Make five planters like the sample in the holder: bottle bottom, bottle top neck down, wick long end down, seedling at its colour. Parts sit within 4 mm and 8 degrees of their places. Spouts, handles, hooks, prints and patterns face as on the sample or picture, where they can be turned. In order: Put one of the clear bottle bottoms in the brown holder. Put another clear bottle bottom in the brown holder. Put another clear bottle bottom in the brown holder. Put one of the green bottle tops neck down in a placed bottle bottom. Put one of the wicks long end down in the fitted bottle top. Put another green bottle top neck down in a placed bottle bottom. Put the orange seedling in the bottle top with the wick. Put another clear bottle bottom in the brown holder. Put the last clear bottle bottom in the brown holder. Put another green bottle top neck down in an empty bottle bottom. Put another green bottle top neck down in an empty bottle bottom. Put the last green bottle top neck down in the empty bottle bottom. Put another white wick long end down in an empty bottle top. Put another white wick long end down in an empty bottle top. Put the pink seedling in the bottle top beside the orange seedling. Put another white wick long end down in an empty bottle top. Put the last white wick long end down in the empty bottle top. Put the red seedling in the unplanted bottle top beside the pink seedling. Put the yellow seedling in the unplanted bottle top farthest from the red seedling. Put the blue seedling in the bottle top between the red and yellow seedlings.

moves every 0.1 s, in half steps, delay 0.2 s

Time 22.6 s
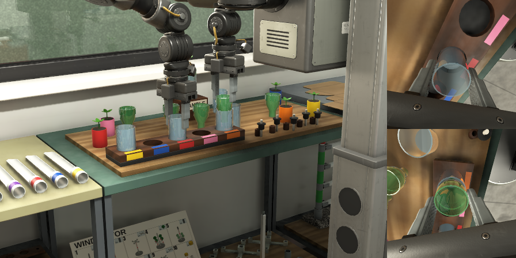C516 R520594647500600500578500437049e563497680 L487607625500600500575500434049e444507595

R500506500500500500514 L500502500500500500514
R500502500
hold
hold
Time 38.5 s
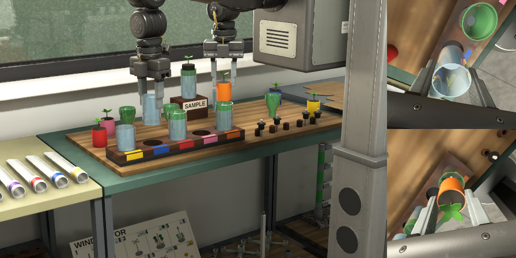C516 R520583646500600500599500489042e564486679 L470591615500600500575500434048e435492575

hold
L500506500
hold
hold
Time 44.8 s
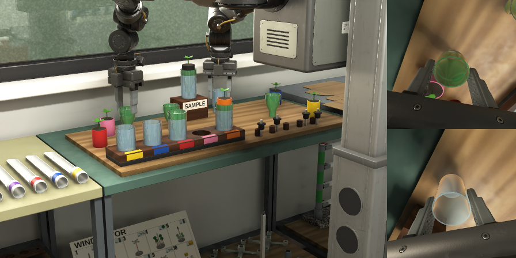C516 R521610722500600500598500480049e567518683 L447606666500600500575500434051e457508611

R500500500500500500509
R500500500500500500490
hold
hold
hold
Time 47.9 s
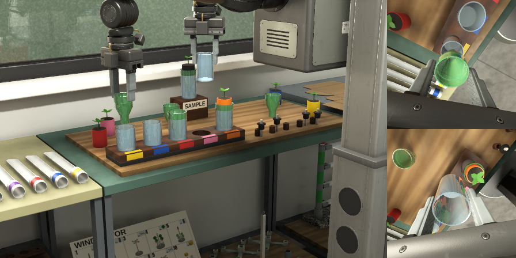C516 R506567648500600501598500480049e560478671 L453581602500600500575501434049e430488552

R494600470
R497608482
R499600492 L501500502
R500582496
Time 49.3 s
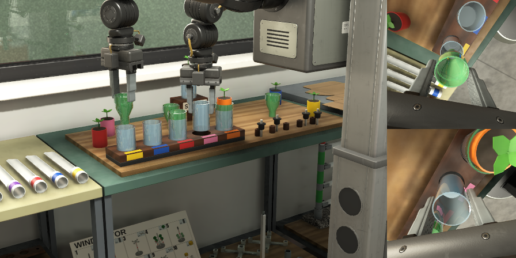C516 R503599636500600500598500480049e550502664 L453581602500600500575500434049e430488552

R500530500 L500552500
R502530499 L500556500
R502522499 L500550500
R502514499 L500538500
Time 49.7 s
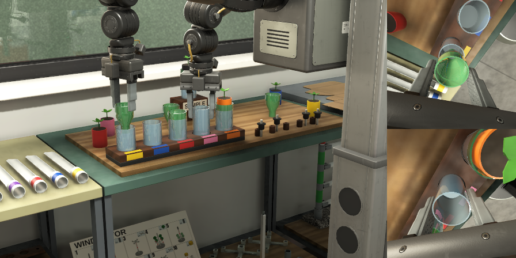C516 R504604636500600500598500480049e550506663 L453589602500600500575500434049e430492554

L502526499
R501502502 L502514499
R501502502500500500514 L500508500500500500514
hold
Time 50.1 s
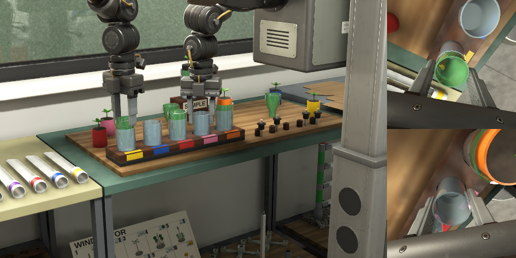C516 R504607636500600500598500480049e550508663 L453597602500600500575500434049e429498555

hold
hold
hold
hold
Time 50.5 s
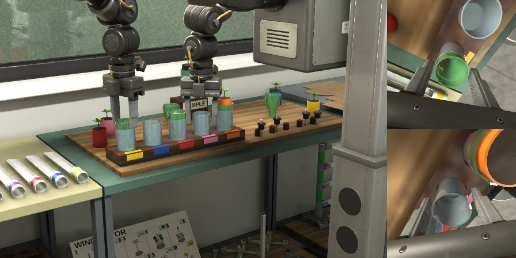C516 R504608636500600500598500480063e550508663 L453598602500600500575500434063e429499556

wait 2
R500486500 L500486500
R500470500 L501472502e501476497
R502442499 L505456511
R504420500 L511450526
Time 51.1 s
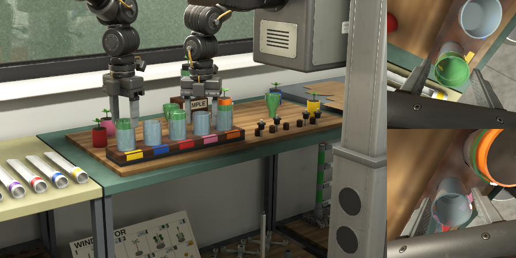C516 R504607636500600500598500480063e550508663 L453598602500600500575500434063e429498555

R508402508 L523460555
R515396520 L533476584
R528404536 L538492599
R543420551497500499504 L539504603500500500504e533496603
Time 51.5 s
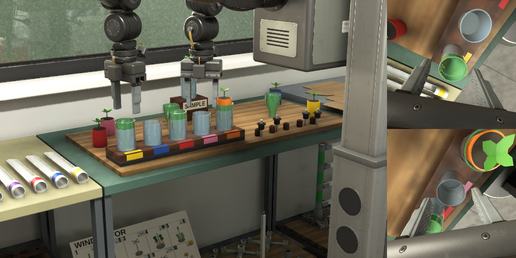C516 R504592636500600500598501480063e552497665 L455589608500600500575500434063e431492560

R557444567 L541512602
R568470578e569466566 L538514601
R573494584e573484569 L539516603
R573512584e575500568 L539520603
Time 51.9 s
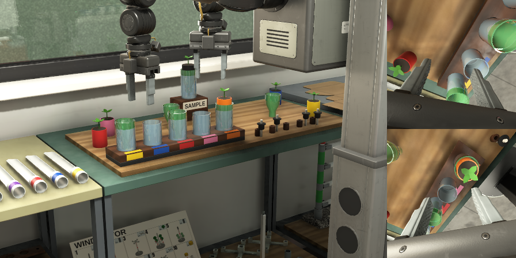C516 R512575646500600500598500480065e562485676 L463589628500600500575500434067e437491581

R569526581 L538522599
R569532581 L538522599
R568538578 L536522595
R568542578 L535520592
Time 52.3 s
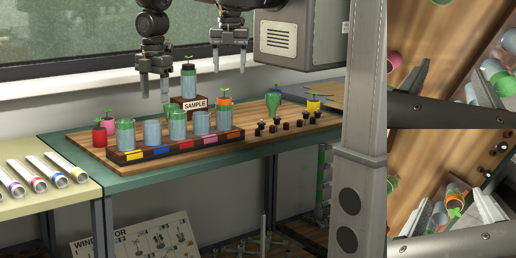C516 R527576663500600499598500480067e577484689 L471593649500600500575500434067e448495600

R568542578 L531520578
R565542577e567520535 L524518562
R566542579 L515516539
R565542577 L508512523
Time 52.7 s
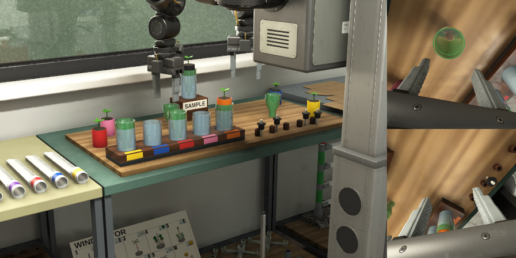C516 R540585679500600499598500480067e592490700 L478597667500600500575500434067e461500615

R566542574 L502506510
R561540572
R552534562 L500500500
R543528549
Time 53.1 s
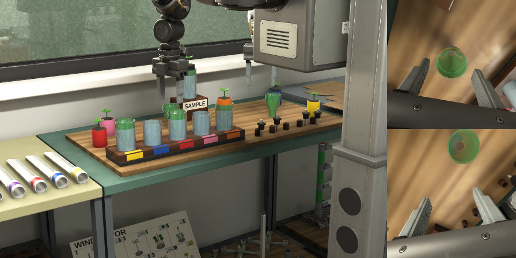C516 R554593695500600499598500480067e607495706 L480600673500600500575500434067e467503620

R527518534
R517510521
R508504509
hold
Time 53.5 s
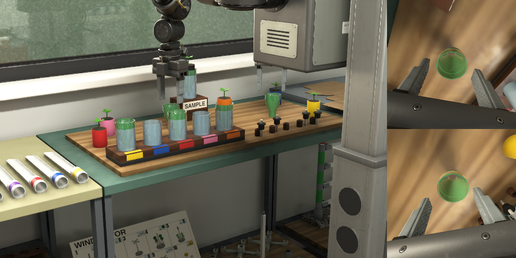C516 R563599705500600499598500480067e616499708 L480600674500600500575500434067e467503620

hold
hold
R499508498 L499510498
R499518498502500499500 L499520498
R499526498 L501526497
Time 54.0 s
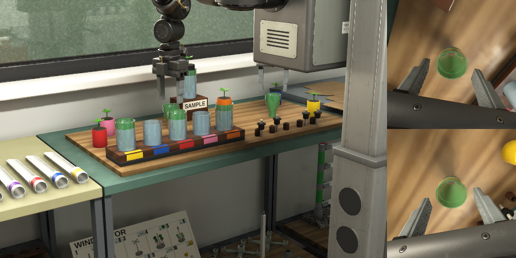C516 R564600707500600499598500480067e617499709 L480600673500600500575500434067e467503620

R500526500e493512499 L500524500e506512504
R500520500e496506500 L500518500e506506504
R499510498 L500510500
R499502498
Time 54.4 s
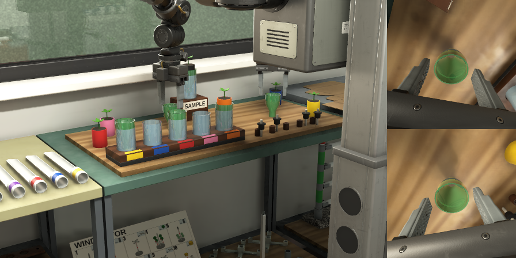C516 R564605707500600500598500480067e615502708 L480605673500600500575500434067e467506620

hold
R500500500500500500481 L500500500500500500480
hold
hold
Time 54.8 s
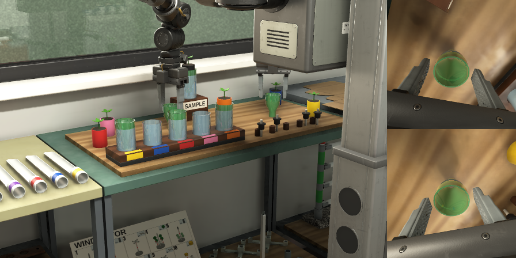C516 R564606706500600500598500480067e615502708 L480606673500600500575500434067e468507621

L499500498
hold
hold
hold
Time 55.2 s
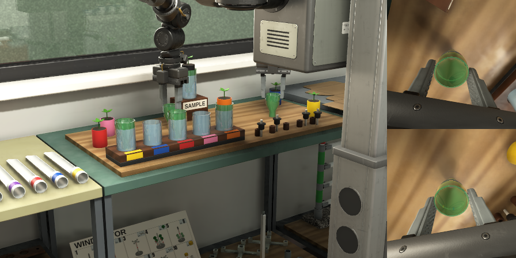C516 R564606706500600500598500480050e615502708 L480606673500600500575500434050e468507621

hold
R500486500 L500488500
R499470498 L499472498
R492450497501502502500 L495448493
R480440493500504500500 L488436481
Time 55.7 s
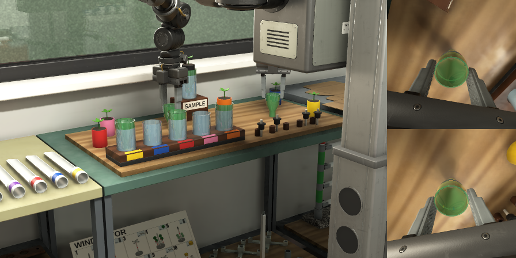C516 R564605707500600500598500480049e615502708 L480605673500600500575500434049e468506620

R451438486500506500500 L471434456
R422444474500510500500 L453442431
R403454465500512500500 L447452412e428454422
R399460460500514500500 L451460405e432458416
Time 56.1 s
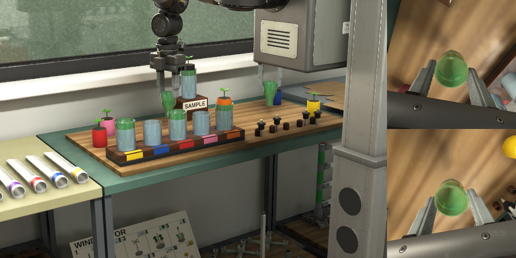C516 R560594705500600500598500478049e613495707 L478594669500600500575501433049e462498616

R403466454500514500500 L463462398e437466414
R410468447500514500500 L476464397e446470414
R416468440500516500500 L488466394
R417466433500516500500 L495468391
